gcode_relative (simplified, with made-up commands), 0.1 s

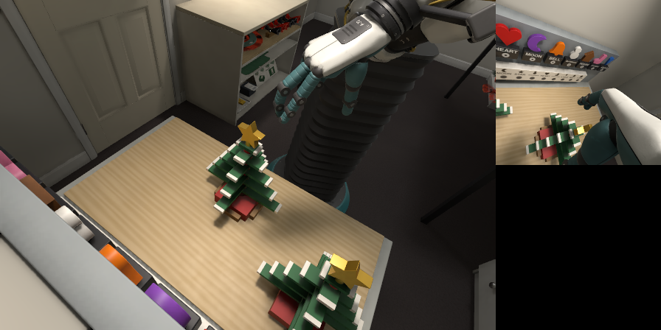R 612 -290 401, 0 0 -100, 37 -93 0, 96, tips 15 -12 123, 24 105 124, 6 106 125, -10 41 66, -21 39 60. Base. Camera 951 -383 637, -64 -1 -77, -14 98 11

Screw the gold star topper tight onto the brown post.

M2
